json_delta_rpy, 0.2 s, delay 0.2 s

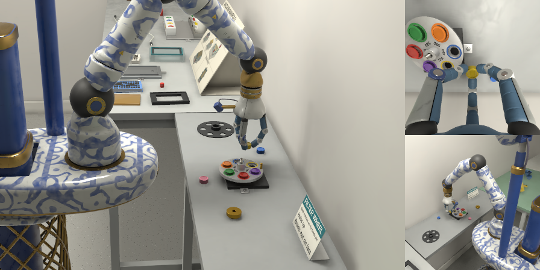R 489 75 69, 0 0 -100, 49 87 0, 20, tips 0 -18 146, 15 8 146, -16 10 146. Base. Camera 161 -1380 817, 12 89 -44, 99 -12 4

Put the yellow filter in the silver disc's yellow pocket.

{"arm": {"position": {"x": 2.3, "y": -18.7, "z": -3.2}, "grip": 0.04}}
